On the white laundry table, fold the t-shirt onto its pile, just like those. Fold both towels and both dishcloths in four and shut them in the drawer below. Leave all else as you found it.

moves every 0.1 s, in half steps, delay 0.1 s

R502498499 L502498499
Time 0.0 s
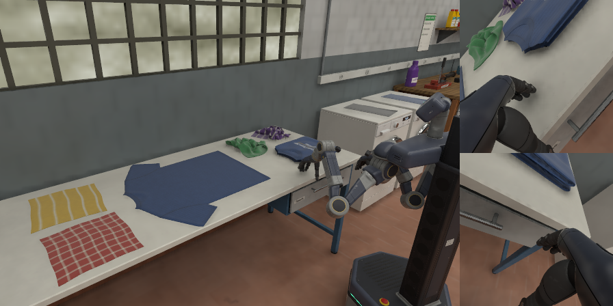C523 R700708658500600500465500594096t515488623i521606624m504606625r487607622l472604602e738714591 L615697631500600500535500406096t515512623i521394624m504394625r487393622l472396602e627699551

L502496499
R502492499e500494500 L502492499e500494500
R502486499e500486500 L503484498e502486499
R502478499e502478499 L503478498e502480499
R503472498e502474499 L502472499e502474499
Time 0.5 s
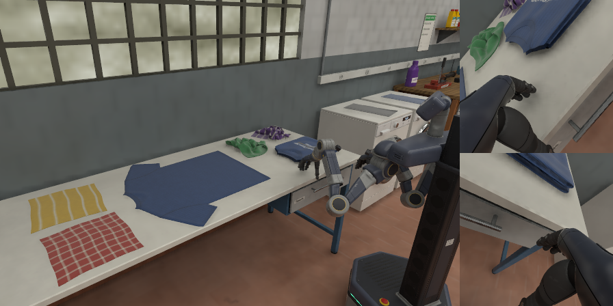C523 R700705658500600500465500594096t515488623i521606624m504606625r487607622l472604602e737712591 L615695631500600500535500406096t515512623i521394624m504394625r487393622l472396602e627697551

R502466499e500468500 L503466501e500468500
R503462501e500462500 L503460501e500462500
R503456501e497456499 L502454499e498458501
R502450499e493454500 L502448499e497454502
R502448499e494454501 L503448498e497454502
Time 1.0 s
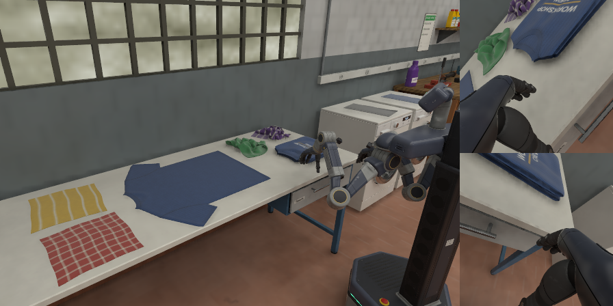C523 R700695658500600500465500594096t515488623i521606624m504606625r487607622l472604602e737702591 L615684631500600500535500406096t515512623i521394624m504394625r487393622l472396602e627687551

R503454498e498456501 L502454499e500456500
R503456498e500458500 L502456499e500458500
R502458499e500458500 L502456499e500458500
R502458499e500458500 L502456499e500460500
R502458499e500458500 L503458501e500460500
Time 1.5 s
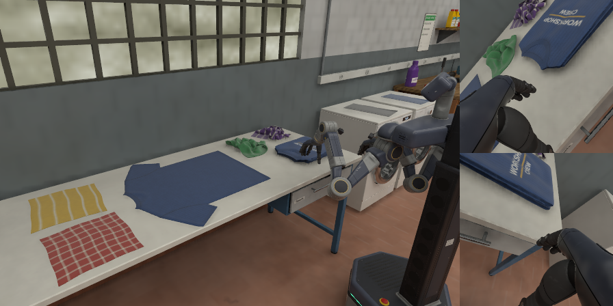C523 R700682658500600500465500594096t515488623i521606624m504606625r487607622l472604602e736690591 L615671631500600500535500406096t515512623i521394624m504394625r487393622l472396602e626675551

R502456499e500458500 L504458500e500460500
R503458501e502460499 L503458498e502460499
R504458500e502458499 L502458499e502460499
R503456498e500458500 L502456499e500458500
R502458499e500458500 L503456498e500458500
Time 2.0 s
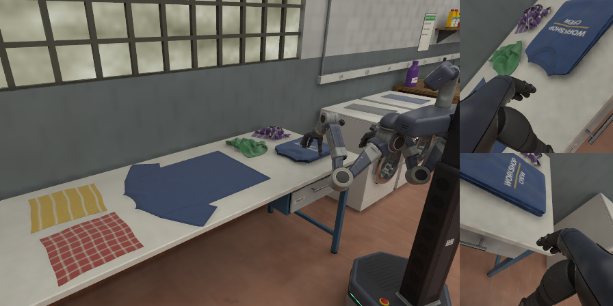C523 R700670658500600500465500594096t515488623i521606624m504606625r487607622l472604602e736678591 L615660631500600500535500406096t515512623i521394624m504394625r487393622l472396602e626663551

R502458499e500458500 L503456498e500458500
R502458499e500458500 L502458499e500460500
R502460499e502460499 L502458499e502460499
R502458499e500458500 L502456499e500458500
R503458498e500458500 L503458498e500460500
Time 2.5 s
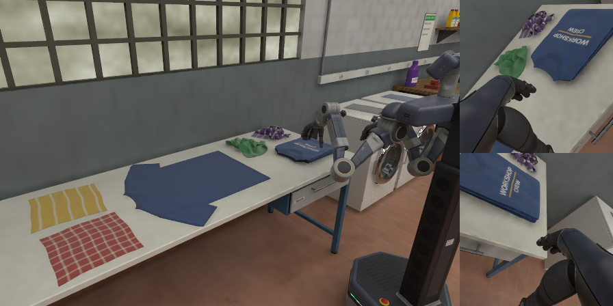C523 R700659658500600500465500594096t515488623i521606624m504606625r487607622l472604602e736667591 L615648631500600500535500406096t515512623i521394624m504394625r487393622l472396602e626651551

R504460500e500460500 L504460500e502462499
R504458500e500460500 L504456500e500460500
R502458499e500460500 L502456499e500460500
R502458499e500458500 L502456499e500460500
R502456499e499458498 L502456499e500458500
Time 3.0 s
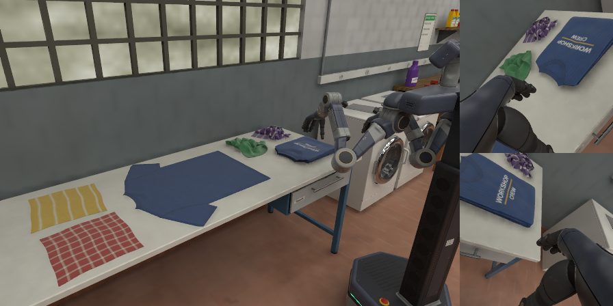C523 R700647658500600500465500594096t515488623i521606624m504606625r487607622l472604602e736655591 L615637631500600500535500406096t515512623i521394624m504394625r487393622l472396602e626640551

R503456498e497456499 L503456498e499458498
R503460498e500460500 L503460498e502462499
R503460498e501462502 L503460498e502462499
R502460499e500460500 L503460501e500460500
R503460501e500460500 L503460501e500460500
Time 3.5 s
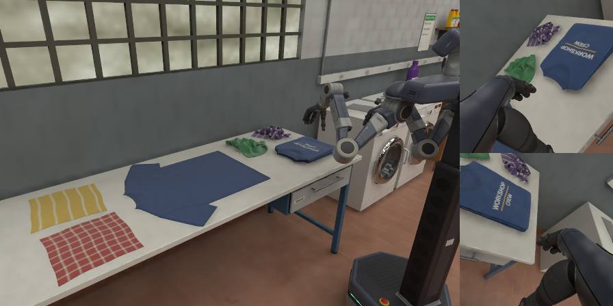C523 R700636658500600500465500594096t515488623i521606624m504606625r487607622l472604602e736644591 L615625631500600500535500406096t515512623i521394624m504394625r487393622l472396602e626629551

R503458498e500460500 L503458498e500460500
R503458498e500460500 L503456498e500460500
R502460499e500460500 L503458498e502460499
R502460499e500460500 L503458498e502462499
R504458500e500460500 L502458499e500462500
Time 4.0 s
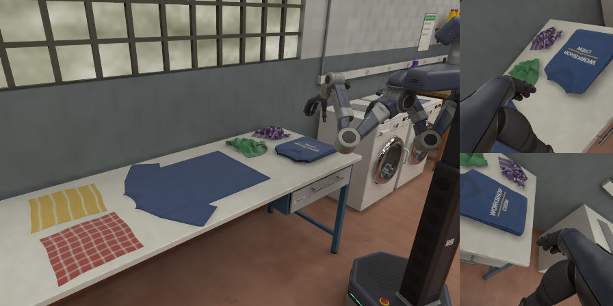C523 R700625658500600500465500594096t515488623i521606624m504606625r487607622l472604602e736633591 L615614631500600500535500406096t515512623i521394624m504394625r487393622l472396602e626617551

R504458500e500458500 L502458499e500460500
R503462498e503460498 L503460498e502462499
R503468498e506464499 L503466498e505466497
R503474498e509470499 L504474500e508472498
R502480499e504478500 L504480500e504480500
